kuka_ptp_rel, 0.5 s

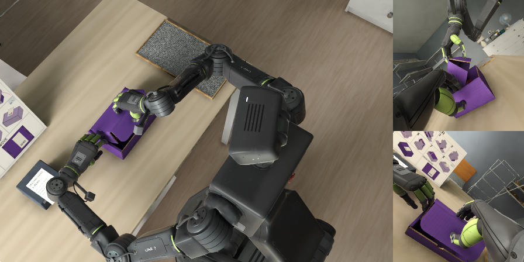R joints 70 18 -72 111 31 -97 73, 491 8 937, 15 2 -99, 99 8 15, 43, tips 15 22 123, 21 80 125, 4 81 125, -12 85 121, -27 80 109. L joints 40 32 -31 66 121 -76 -85, 521 129 852, 6 -67 -74, -5 73 -68, 29, tips 15 -25 124, 21 -68 125, 4 -71 126, -13 -69 122, -27 -72 109. Torso joints 371. Base. Camera -39 488 2306, 20 -37 -91, -84 -55 4

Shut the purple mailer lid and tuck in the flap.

R: PTP_REL {A1 -0.79, A2 0.61, A3 -1.39, A4 1.71, A5 -3.82, A6 0.78, A7 1.35}
R: GRIP(39.6)
R: SET_thumb({thumb_x -0.3, thumb_y 0.5, thumb_z 0.6})
R: SET_index({index_x -0.1, index_y -1.6, index_z 0.1})
R: SET_middle({middle_x 0.0, middle_y -1.0, middle_z 0.0})
R: SET_ring({ring_x 0.1, ring_y -1.9, ring_z 0.0})
R: SET_little({little_x 0.0, little_y -1.0, little_z 0.0})
L: GRIP(14.0)
L: SET_index({index_x 0.5, index_y -0.9, index_z 0.4})
L: SET_middle({middle_x 0.5, middle_y 1.0, middle_z 0.0})
